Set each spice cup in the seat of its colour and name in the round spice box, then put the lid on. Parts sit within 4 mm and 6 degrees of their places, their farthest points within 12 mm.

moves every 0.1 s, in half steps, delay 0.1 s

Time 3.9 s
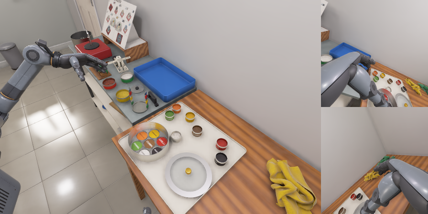C545 R500604274530543585594501467096t517487622i529606624m506607625r482607621e432623167 L425600408574545450447493416096t517513622i529394624m506393625r482393621e314632378

hold
R500496500 L500496500
R500486500e500486500 L500486500e500486500
R500472500e498472499 L500472500e500472500
R500460500e500460500 L500460500e500460500
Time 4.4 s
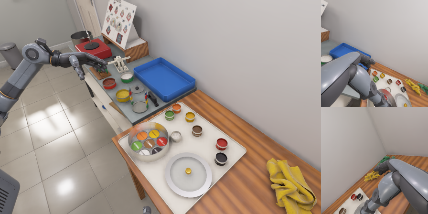C545 R500601274530543585594501466096t517487622i529606624m506607625r482607621e432620168 L425596408574545450447493416096t517513622i529394624m506393625r482393621e314629378

R498450499e502454501 L498450499e501454503
R500448500e504452502 L500448500e501452503
R500450500e502454501 L500450500e501454503
R500458500e500458500 L500456500e500458500
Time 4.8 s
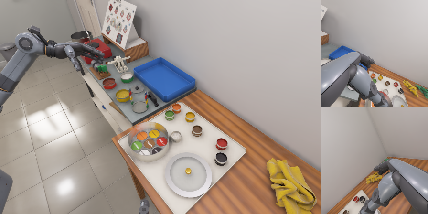C545 R500591274530543585594501466096t517487622i529606624m506607625r482607621e432612168 L425587408574545450447493416096t517513622i529394624m506393625r482393621e314621379

R500458500e498458499 L500458500e500458500
R500458500e500456500 L500458500e500458500
R500458500e500458500 L500458500e500458500
R500458500e500458500 L500458500e500458500
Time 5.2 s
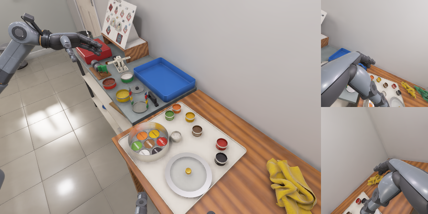C545 R500580274530543585594501467096t517487622i529606624m506607625r482607621e432601168 L425576408574545450447493416096t517513622i529394624m506393625r482393621e314609379

R500458500e498458499 L500460500e498458499
R498458499e498458499 L500458500e498458499
R498460499e498458499 L498458499e500458500
R500466500e496462498 L498466499e499464497
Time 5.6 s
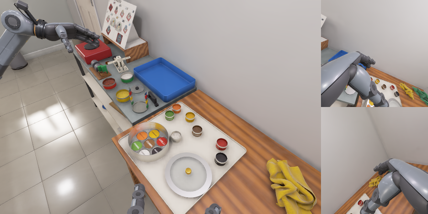C545 R500571274530543585594501466096t517487622i529606624m506607625r482607621e432592168 L425567408574545450447493416096t517513622i529394624m506393625r482393621e314600379

R500480500e496472500 L500480500e498474495
R500492500
hold
hold
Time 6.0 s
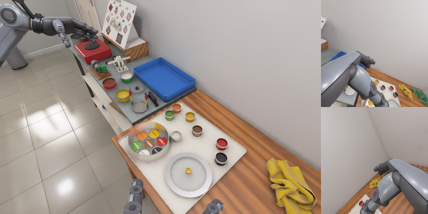C545 R500569274530543585594501467096t517487622i529606624m506607625r482607621e432588167 L425565408574545450447493416096t517513622i529394624m506393625r482393621e314597378

hold
hold
B502500500
B512500500
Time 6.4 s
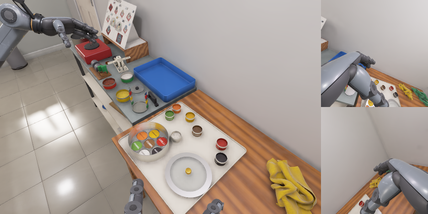C545 R500569274530543585594501467096t517487622i529606624m506607625r482607621e432588167 L425565408574545450447493416096t517513622i529394624m506393625r482393621e314597378

B527500500
B541500501
B550500501
B552500501
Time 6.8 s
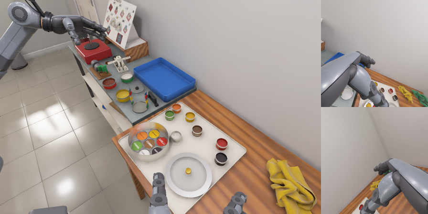C545 R512568277530543585594501466096t517487622i529606624m506607625r482607621e442588170 L436564411574545450447493416096t517513622i529394624m506393625r482393621e323597380

B547500500
B535500500
B519500500
hold
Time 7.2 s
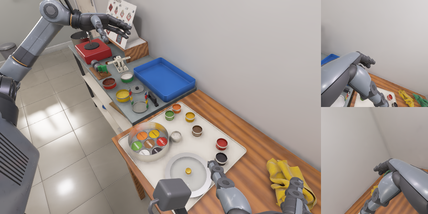C545 R532570282529543585594501467096t517487622i529606623m506607625r482607621e463588175 L457565416574545450447492416096t517513622i529394623m506393625r482393621e344597385

hold
hold
hold
hold
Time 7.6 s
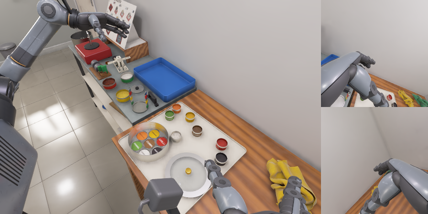C545 R530568281530543585594501467096t517487622i529606623m506607625r482607621e462588175 L454565415574545450447493416096t517513622i529394623m506393625r482393621e344597385

hold
Lm500508500r500502501
Lm500530495r502525501
Lm500552475r505554485
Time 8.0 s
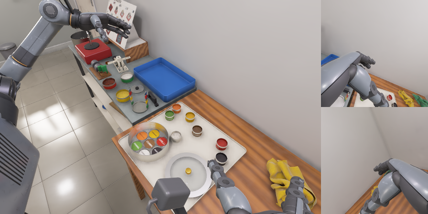C545 R531569281530543585594501467096t517487622i529606623m506607625r482607621e462588175 L455565415574545450447493416096t517513622i529394623m506406624r483401623e344597385

Li500501500m500551455r504558459
Lm500529458r502537448
hold
hold
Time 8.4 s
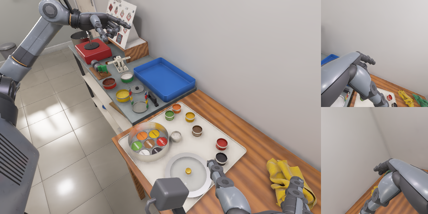C545 R531569281530543585594501467096t517487622i529606623m506607625r482607621e462588175 L455565415574545450447493416071t517513622i529395624m506456577r487459572e344597385

Lr500500495
hold
L503500499498500499500
L508498497493500496500
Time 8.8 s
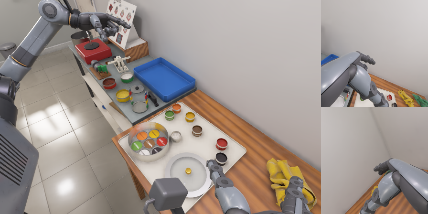C545 R531569281530543585594501467096t517487622i529606623m506607625r482607621e462588175 L455565415574545450447493416071t517513622i529395624m506456575r487459567e344597385

L514494496486500493500
L519492494478500491500
L524490492468500488500
L532488490461500484500
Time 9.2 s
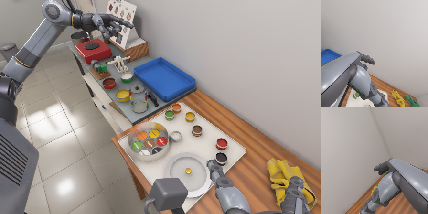C545 R531569281530543585594501467096t517487622i529606623m506607625r482607621e462588175 L459563414576531443446483418071t517513622i529395624m506456575r487459567e346599386

L537486490453500482500
L541484490447500481500
L546482490438502481500
L550480490429504481500
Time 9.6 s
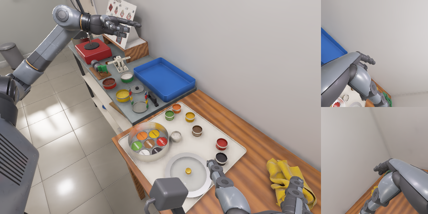C545 R531569281530543585594501467096t517487622i529606623m506607625r482607621e462588175 L468558411578496437441459430071t517513622i529395624m506456575r487459567e353603388

L554480492422504481500
L559482495415506485500
L564484498407510487500e545516513
L569490498401512491500
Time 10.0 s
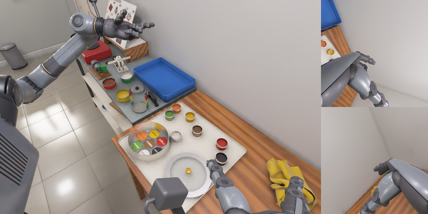C545 R531569281530543585594501467096t517487622i529606623m506607625r482607621e462588175 L481552410572450451432433469071t517513622i529395624m506456575r487459567e362607391

L575498499396514495500
L581506497392518499500
L590514493389522505500
L596526485386524510500
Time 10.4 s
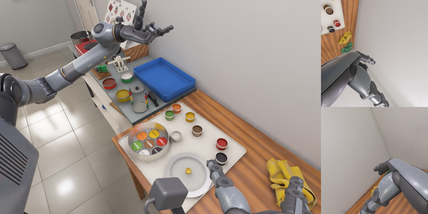C545 R531569281530543585594501467096t517487622i529606623m506607625r482607621e462588175 L498552411568427494432435535071t517513622i529395624m506456575r487459567e375611393

L601536476383526515500
L606546466382528522500
L607556455382530526500
L606566441385528530500
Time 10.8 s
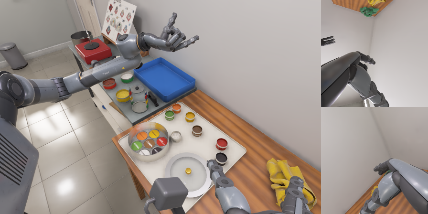C545 R531569281530543585594501467096t517487622i529606623m506607625r482607621e462588175 L518561407578446531449474582071t517513622i529395624m506456575r487459567e387611395

L606574427386526537500
L600580417387526542500
L591582408391522544500
L580586404396516547500
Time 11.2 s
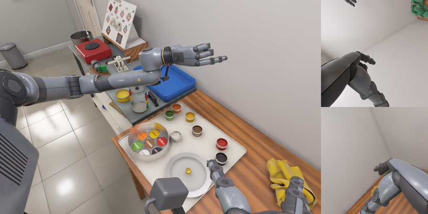C545 R531569281530543585594501467096t517487622i529606623m506607625r482607621e462588175 L544582389593510535464545582071t517513622i529395624m506456575r487459567e406609395

L570588401399510551500
L558590404404504553500e561470500
L548588410413498554500e557462503
L538588423420492553500e555462499
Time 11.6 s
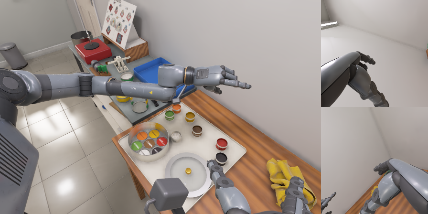C545 R531569281530543585594501467096t517487622i529606623m506607625r482607621e462588175 L557603368579561506442572538071t517513622i529395624m506456575r487459567e420604394

L528586434425486553500e551462498
L520582445432478552500e548462496
L513576459441470548500e543462496
L508574472447466544500e541460495
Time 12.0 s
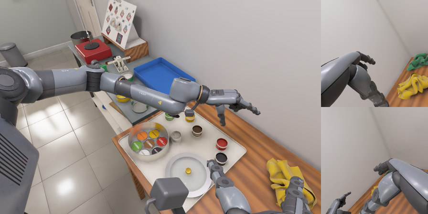C545 R531569281530543585594501467096t517487622i529606623m506607625r482607621e462588175 L561622355553582478415553493071t517513622i529395624m506456575r487459567e430596393

L504568488453462541500e537462495
L502560501460458538500e535462494
L499554511467458532500e532460494
L498548521474456527500e529464493
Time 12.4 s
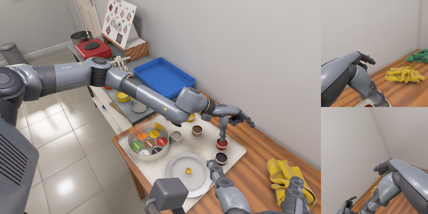C545 R531569281530543585594501467096t517487622i529606623m506607625r482607621e462588175 L561636354538586466413521455071t517513622i529395624m506456575r487459567e438588392

L496540529479456523500e524468492
L494532533484458518500e522470493
L493526535485462515500e519474494
L493522535489466512500e516476495
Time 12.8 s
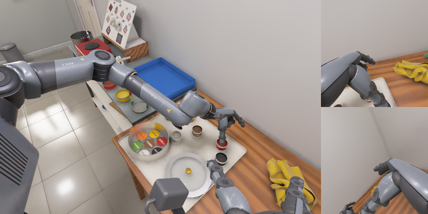C545 R531569281530543585594501467096t517487622i529606623m506607625r482607621e462588175 L560643360537586465428503431071t517513622i529395624m506456575r487459567e441583391

L494516533493468510500e514478494
L495512531495472506500e512480495
L496508525495478504500e509484496
L497506519498484504500e506490497
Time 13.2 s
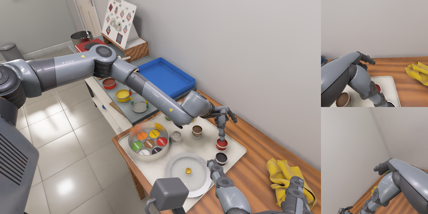C545 R531569281530543585594501467096t517487622i529606623m506607625r482607621e462588175 L559646368540586469447493415071t517513622i529395624m506456575r487459567e444578390

L496504512499490502500e503494499
L499500506
hold
hold
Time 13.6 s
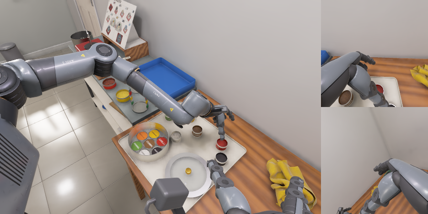C545 R531569281530543585594501467096t517487622i529606623m506607625r482607621e462588175 L558647369540586470451493413071t517513622i529395624m506456575r487459567e445577389

hold
L498508499t500495501i499506501
L498518499t500493502i499509502
L500534500500498500500t500490501i499509501
L500548500t500490500i499509500
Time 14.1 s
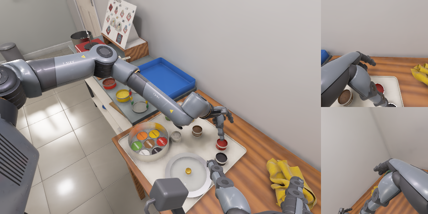C545 R531569281530543585594501467096t517487622i529606623m506607625r482607621e462588175 L558651369540587470451493413060t517506624i528404625m506456575r487459567e445579388

L498556499t500488500i499511500
L498554499t500496501i500504501
L498540499t500482500i498518499m500500497r500500498e507518486
L498524499t500497500i500502500m500501500r500501500
